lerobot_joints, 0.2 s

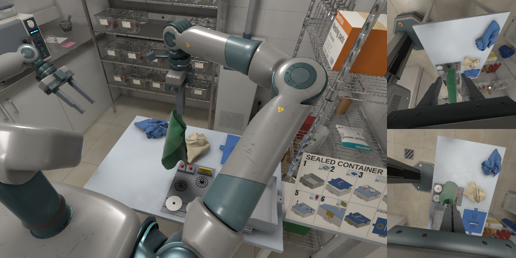R joints 127 25 -100 99 -56 92 -20, 531 -85 438, -1 0 -100, 100 2 -1, 2. L joints 116 71 -104 100 138 -78 -62, 540 330 365, 1 -68 -73, 100 1 0, 60. Torso joints 764. Base. Camera -52 -285 912, 71 19 -68, 27 -96 2
{"right_j1.pos": 127.3, "right_j2.pos": 25.5, "right_j3.pos": -99.8, "right_j4.pos": 98.7, "right_j5.pos": -55.9, "right_j6.pos": 92.4, "right_j7.pos": -20.0, "right_grip.pos": 2, "left_j1.pos": 116.3, "left_j2.pos": 70.9, "left_j3.pos": -104.1, "left_j4.pos": 99.6, "left_j5.pos": 137.7, "left_j6.pos": -77.6, "left_j7.pos": -61.8, "left_grip.pos": 47, "t1.pos": 764.0, "forward.pos": 0.0, "left.pos": 0.0, "turn_left.pos": 0.0}

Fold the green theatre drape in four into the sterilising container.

{"right_j1.pos": 126.5, "right_j2.pos": 20.0, "right_j3.pos": -99.0, "right_j4.pos": 95.6, "right_j5.pos": -55.5, "right_j6.pos": 91.2, "right_j7.pos": -17.7, "right_grip.pos": 2, "left_j1.pos": 116.4, "left_j2.pos": 71.4, "left_j3.pos": -103.9, "left_j4.pos": 99.7, "left_j5.pos": 138.2, "left_j6.pos": -78.0, "left_j7.pos": -61.9, "left_grip.pos": 47, "t1.pos": 764.0, "forward.pos": 0.0, "left.pos": -0.2, "turn_left.pos": 0.0}
